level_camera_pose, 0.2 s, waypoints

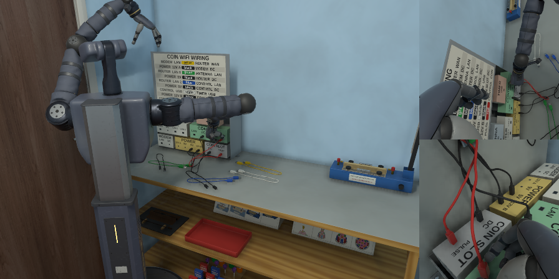R 35 700 1883, 61 64 47, -79 42 45, 13, tips 16 27 124, 15 66 125, 7 44 71, -10 41 62, -22 40 57. L -313 149 1768, -17 97 15, -98 -15 -15, 96, tips 15 12 123, 21 -106 124, 4 -106 125, -13 -107 122, -28 -104 102. Base. Camera 1599, -1 35 94, 100 3 0
R509675721561564547421542545013t500500500i500500500m500500500r500500500l500500500 L422537692483597515402485485096t500500500i500500500m500500500r500500500l500500500 B500500500

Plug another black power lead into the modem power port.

R507673719562564546422542546012t499500501m500500501r500500502l500500501
